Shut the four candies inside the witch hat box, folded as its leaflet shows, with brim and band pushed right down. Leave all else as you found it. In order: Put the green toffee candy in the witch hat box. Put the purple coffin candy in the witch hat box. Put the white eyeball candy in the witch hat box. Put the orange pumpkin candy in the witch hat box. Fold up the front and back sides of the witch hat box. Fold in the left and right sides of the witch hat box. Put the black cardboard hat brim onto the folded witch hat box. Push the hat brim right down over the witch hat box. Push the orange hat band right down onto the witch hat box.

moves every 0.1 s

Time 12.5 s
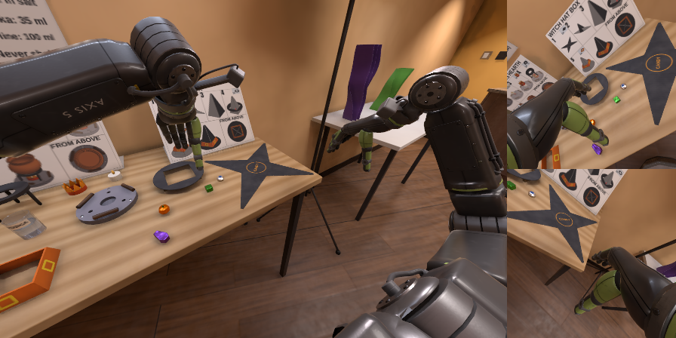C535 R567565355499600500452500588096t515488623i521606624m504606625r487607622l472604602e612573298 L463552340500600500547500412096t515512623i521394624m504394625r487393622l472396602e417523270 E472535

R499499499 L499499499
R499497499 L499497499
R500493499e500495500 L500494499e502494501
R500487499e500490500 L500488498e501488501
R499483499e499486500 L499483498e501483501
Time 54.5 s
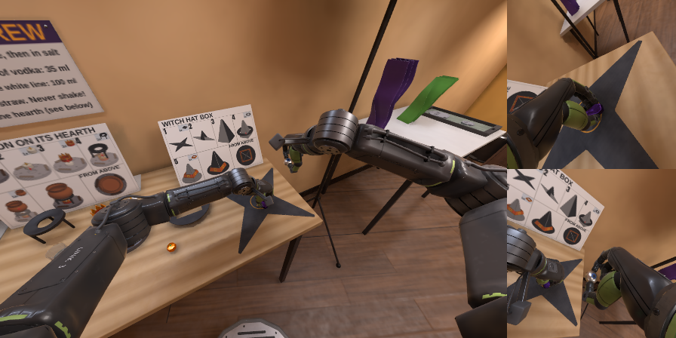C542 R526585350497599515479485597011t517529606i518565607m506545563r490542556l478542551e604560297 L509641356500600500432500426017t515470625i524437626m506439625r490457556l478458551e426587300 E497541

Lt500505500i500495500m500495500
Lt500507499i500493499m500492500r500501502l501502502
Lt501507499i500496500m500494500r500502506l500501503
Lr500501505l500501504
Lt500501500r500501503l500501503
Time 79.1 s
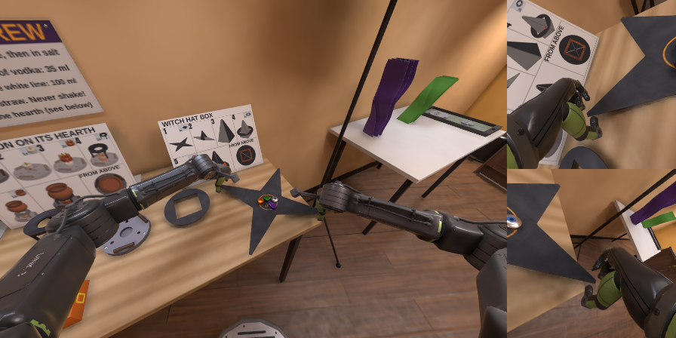C542 R562637344511599496531500595022t516521607i517572608m506543573r490541562l479539557e616580279 L466637376489599504468500405022t517479606i517427608m506456574r490459564l479461559e410583295 E497541

R509514497505500513500r500500502 L489515502496500487500
R504517498505500515500l500500501 L495517501495500485500
R503515498505500514500r500500502 L496516500496500486500
R502510498504500510500r500499501 L498511500497500490500
Rr500499501 L498505499499499495500
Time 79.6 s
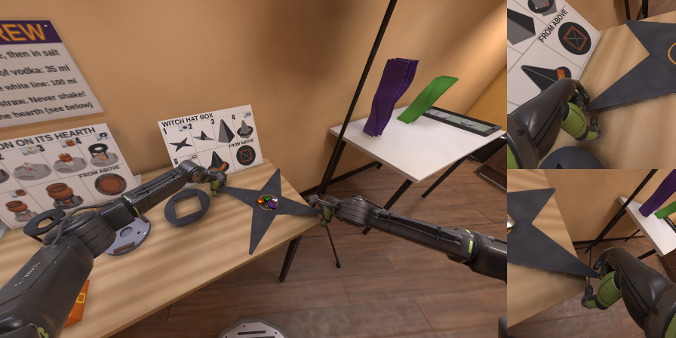C542 R565646343487599504531500595022t516521607i517572608m506543574r490541565l479539559e623579269 L463646377513599495468500405022t517479606i517427608m506456574r490459566l478461559e409589292 E497541

R499500499
L499499499500500500500
Rt501505499i501495500 Lt501495500i501505500
hold
Rt501505500i501495500 Lt500496500i500505500
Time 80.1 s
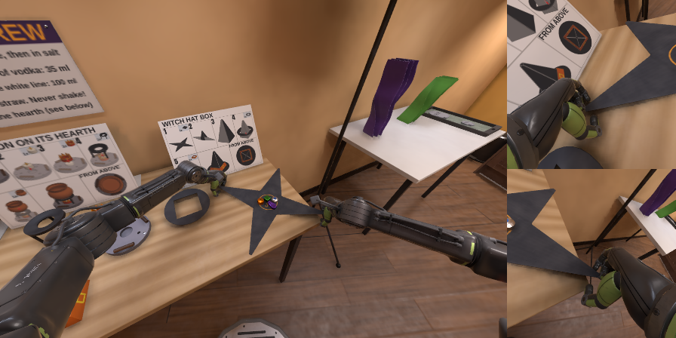C542 R565646343486599505531500595019t517523606i517570608m506543574r490540566l479539559e623579268 L463646378514599495469500405019t517477606i517430608m506456574r490459566l478461559e409589292 E497541

Ri500495500 Lt500498500i500505500
Ri500495500 Li501505500
Rt500501500i500495500 Lt500498500i501505500
Rt500503500i501495500 Lt500497500i500505500
Rt500504500i501495500 Lt500496500i500505500
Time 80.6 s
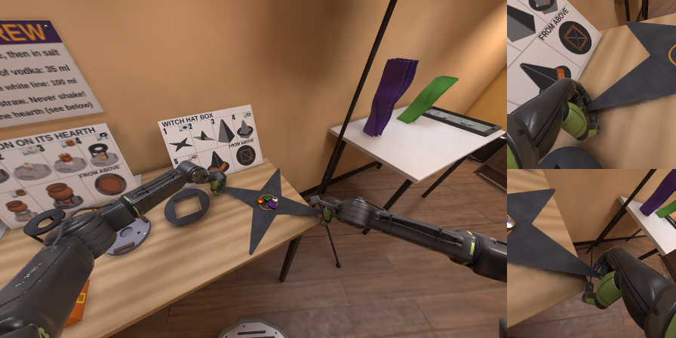C542 R565646343486599505531500595010t517528607i518562608m506543574r490540566l479539559e623579268 L463646378514599495469500405010t517473606i518438608m506456574r490459566l478461559e409589292 E497541

Rt500504500i501495500 Lt500496500i500505500
Rt500504500 Lt500496500
Rt500503500i500498500 Lt500496500i500503500
Rt500503500 Lt500496500
Rt500504500 Lt500496500i500501500
